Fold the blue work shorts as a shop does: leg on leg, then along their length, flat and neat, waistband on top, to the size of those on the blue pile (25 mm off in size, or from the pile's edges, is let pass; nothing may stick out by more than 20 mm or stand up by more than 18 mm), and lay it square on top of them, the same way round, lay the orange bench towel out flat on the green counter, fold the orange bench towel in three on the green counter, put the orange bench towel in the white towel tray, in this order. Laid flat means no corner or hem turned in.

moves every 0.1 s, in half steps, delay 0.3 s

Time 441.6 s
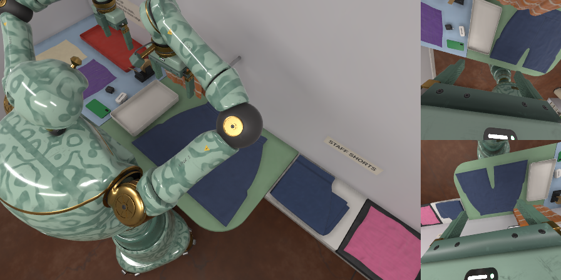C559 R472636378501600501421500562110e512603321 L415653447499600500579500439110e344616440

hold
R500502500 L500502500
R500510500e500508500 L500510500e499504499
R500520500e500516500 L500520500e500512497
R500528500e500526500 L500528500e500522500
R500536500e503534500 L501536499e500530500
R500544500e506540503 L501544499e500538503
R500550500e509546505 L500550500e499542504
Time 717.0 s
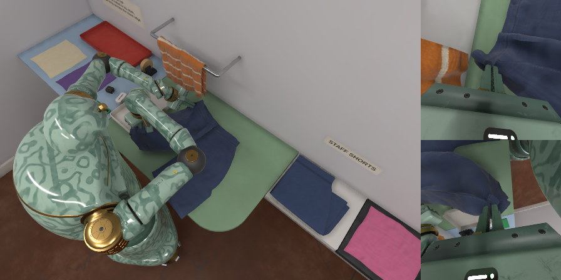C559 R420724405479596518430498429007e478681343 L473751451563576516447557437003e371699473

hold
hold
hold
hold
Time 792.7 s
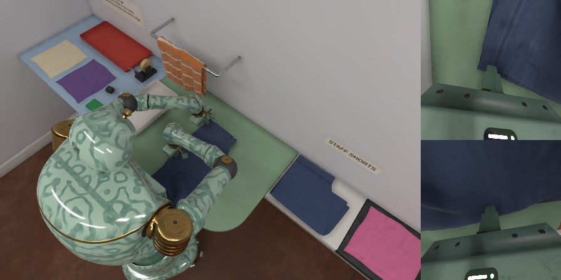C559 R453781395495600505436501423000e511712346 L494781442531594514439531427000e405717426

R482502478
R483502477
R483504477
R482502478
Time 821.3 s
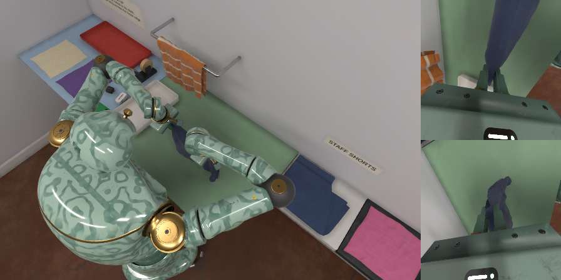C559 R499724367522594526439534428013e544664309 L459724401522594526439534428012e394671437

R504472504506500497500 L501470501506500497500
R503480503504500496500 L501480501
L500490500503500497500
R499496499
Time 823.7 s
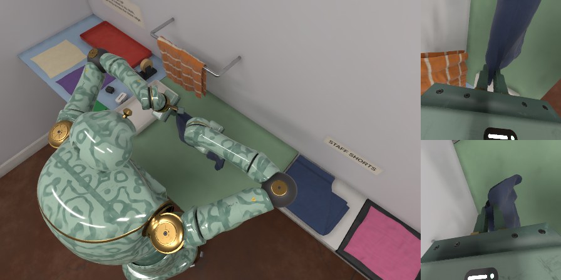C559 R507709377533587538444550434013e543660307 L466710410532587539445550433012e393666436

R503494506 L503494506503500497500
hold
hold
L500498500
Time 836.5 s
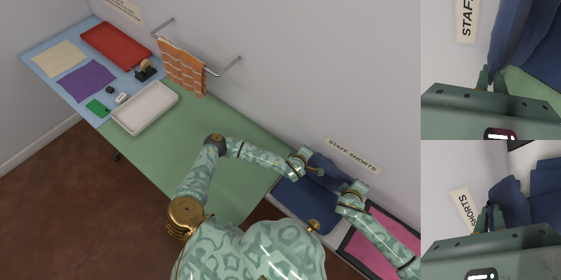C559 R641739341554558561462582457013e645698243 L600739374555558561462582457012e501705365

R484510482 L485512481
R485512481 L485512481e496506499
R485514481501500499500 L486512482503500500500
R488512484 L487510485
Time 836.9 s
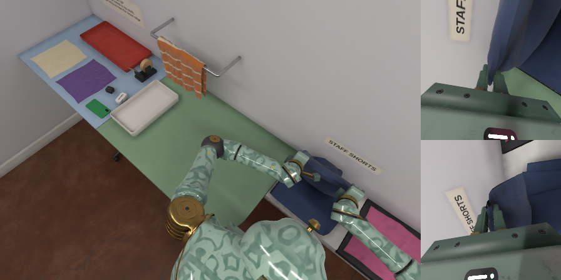C559 R637742337555557562462582458013e645700242 L597742370555557561462582457012e499708365

R488510486 L487510488
R491508489 L490508491
R493506493 L494506492
hold
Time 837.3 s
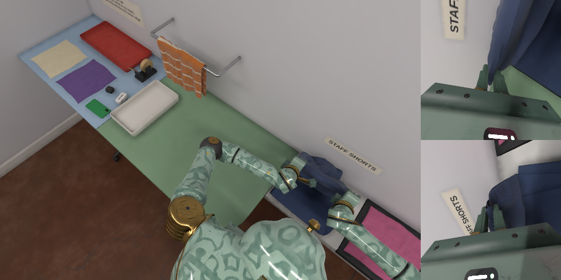C559 R634745334555556562463583458013e645702240 L594745367555556562462583458012e497709365

L499500499
hold
hold
hold
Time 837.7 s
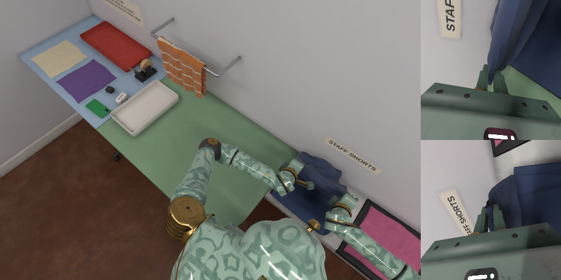C559 R633746333555556562463583458013e645703240 L593746365555556562462583458012e497710365

R498500496e501494501 L497500497501500499500
R494502492501500499500 L495502493
R491504489 L491506489
R490508488 L488508486
R487510485501500499500 L487510485501498499500
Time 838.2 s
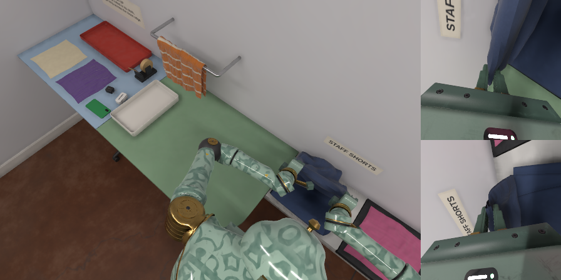C559 R633746332555556562463583458013e645703240 L592746365555556562463583459012e497711365

R485512484 L485512484
R486514482501500499500 L486514482501500499500
R486512482 L485514484
R485514484501500499500 L485512484503500497500
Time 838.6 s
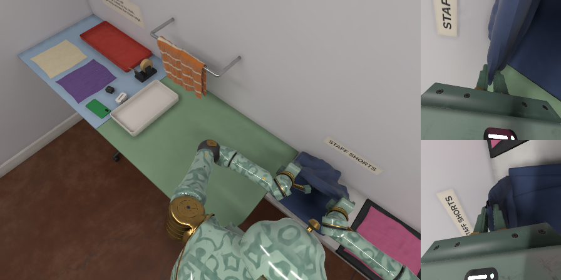C559 R630749329555555563464584459013e645705239 L589749362555555563464584459012e496714364

R485514484 L486514482
R485514484503502497500 L487514485e496508496
R488516484 L487516485501500499500e496506496
R487516485501500499500 L487516485
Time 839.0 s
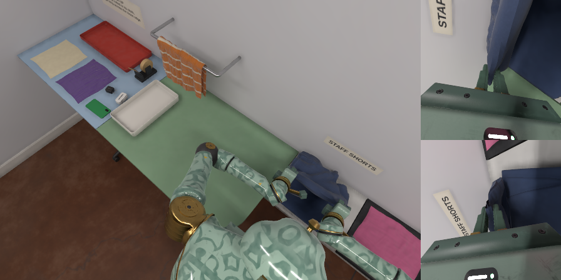C559 R627752326556554563464584460013e644708237 L586752358556553563465585460012e494717363

R485516484 L485516484501500499500
R488516484501500499500 L487516485503500500500
R488516484503500497500 L488516486503500500500
R488516486 L489516485503500497500
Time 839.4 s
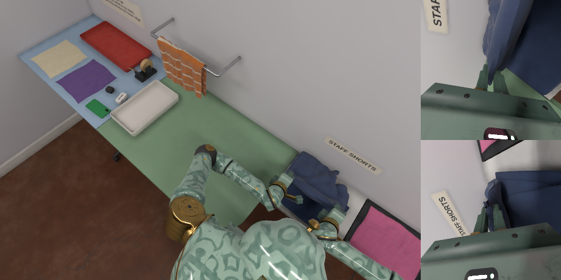C559 R624755322557552564465585461013e643712236 L583756355557552564466585461012e492719362

R487518485503500500500 L487518485
R487516485 L487516485501500499500
R487516485501500499500e496510499 L487516485
R487516485 L487518485
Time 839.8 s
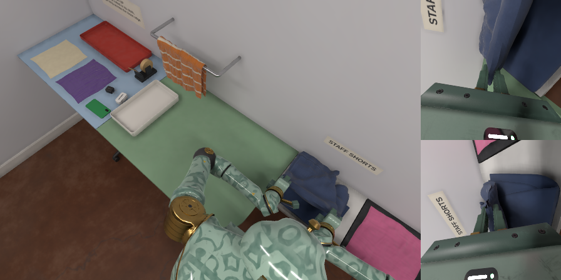C559 R621759319557551565466586462013e641715235 L581760352557551564466586462012e491722360

R488516486 L487516485
R488514486 L488514486
R490512488 L490512488
R492510490 L492510490
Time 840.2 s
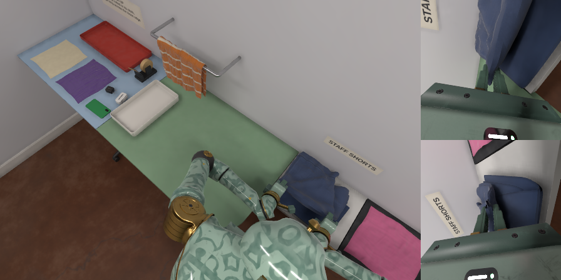C559 R619763316558550565467587463013e640718234 L578763349558550564467586462012e489725358

R494508492 L495508493
hold
L499500499
hold
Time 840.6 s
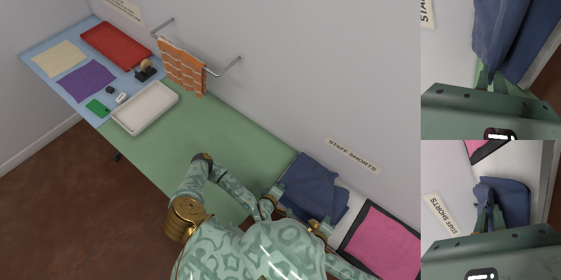C559 R617766314558550565467587463013e639720233 L576766347558550564467586462012e489727357

L499498499
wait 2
R499500499 L499500499
R496502496 L497502497501500499500
R494502495 L494502495
R494502495501500499500 L493504493
R493506493 L493506493501500499500e501502499
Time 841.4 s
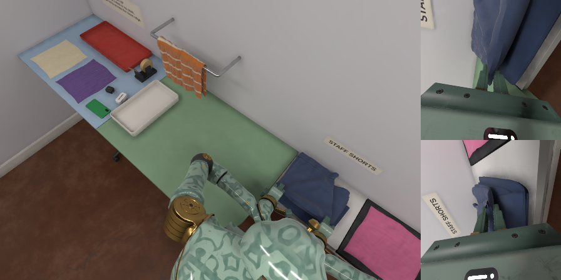C559 R617766314558550565467587463013e639720233 L576766346558550565467586462012e488728357

R491508492501500499500 L491508492
R492508490501500499500 L494506492503500500500
R494506492501500499500 L494508492
R495506493501500499500 L493508493501500499500
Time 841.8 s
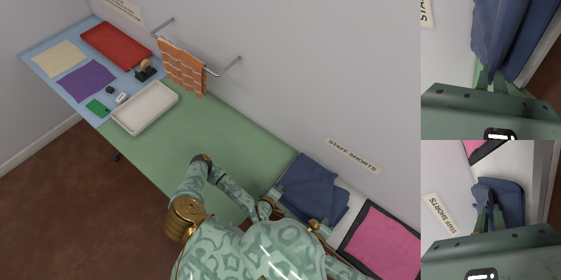C559 R615767312558549565467587463013e638722233 L575767345558549565468587463012e488728356

R494508495501500499500 L494506495
R496506496501500499500 L496504496501500499500
R497502497 L497504497
hold
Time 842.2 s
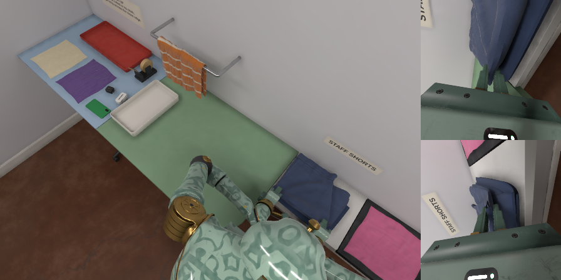C559 R614769311558548566468588464013e638724232 L573769344558548566468588464012e487730355

R500500497
hold
L500498497
R499498499500500500520 L500498497500500500520
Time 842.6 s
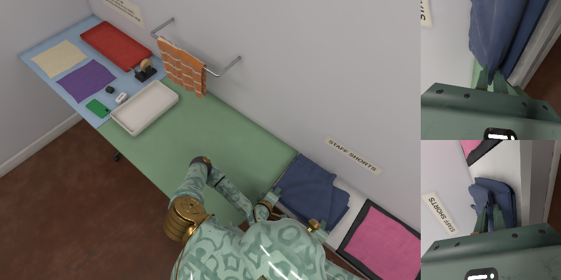C559 R614770311559547566469588465013e637724232 L573770343559547566469588465012e487730355

R500496500 L500496500
R500492503 L500492503
R502490504 L502490504
R503490503 L503490503
R503494503
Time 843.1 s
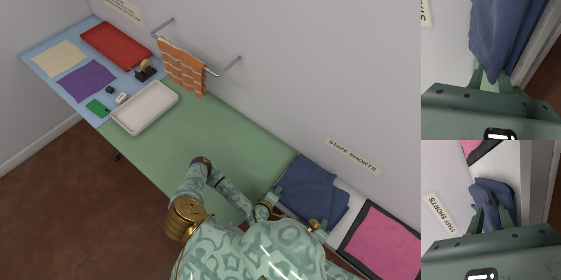C559 R614769311559547566469588465032e637724232 L573770343559547566469588465032e487730355

R500496500e502494504 L499496499
R492498490 L492498490
R485500481 L485500484
R478500474 L479500476
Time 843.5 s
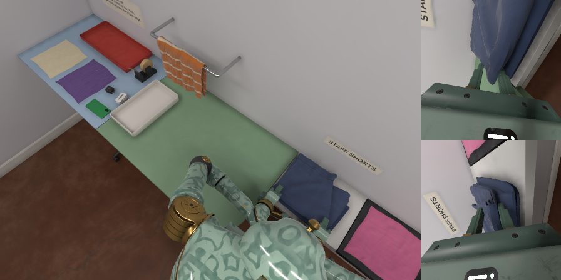C559 R614768311559547566469588465033e638723232 L574768344559547566469588465032e487730356

R476498470 L474498469e491516489
R473498467 L473498467
R474496469 L474498469
R478494474e492514490 L479496473
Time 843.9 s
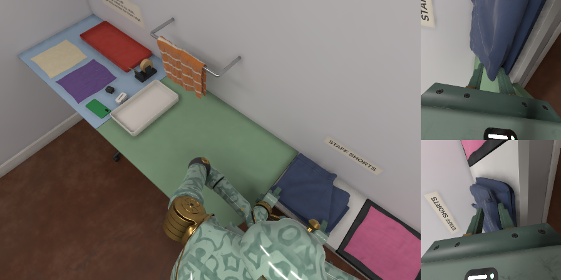C559 R611768307558547566469588464033e636726229 L570768340559547566469588465032e485732354

R482494478e493510493 L482492478
R485496484e493508493 L487494485
R491496489e494506495 L491496489
hold
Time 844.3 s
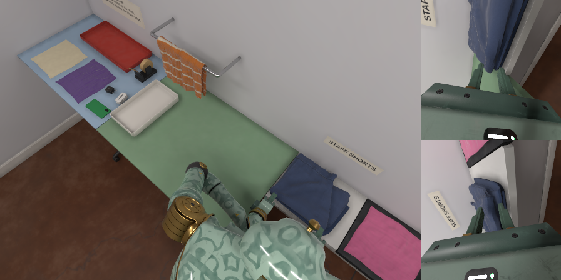C559 R606767301559547566469588465033e635729227 L565767333559547566469588465032e483736350

R499498499
L500498500
hold
R500498500500500500468 L500498500500500500468
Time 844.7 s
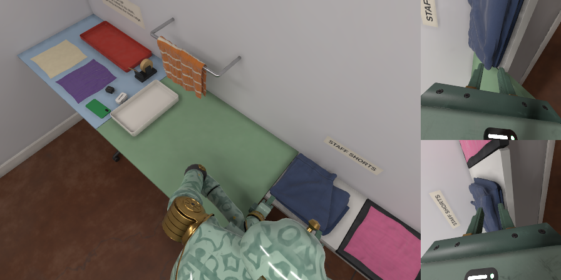C559 R604766299559547566469588465033e634730226 L563767331559547566469588465032e482737350

R500496500499500501500 L500496500499500501500
R499492499495498506500 L500490500495500506500
R500486500491498510500 L500484500489502509500
R503480500488498513500 L501480499485502511500
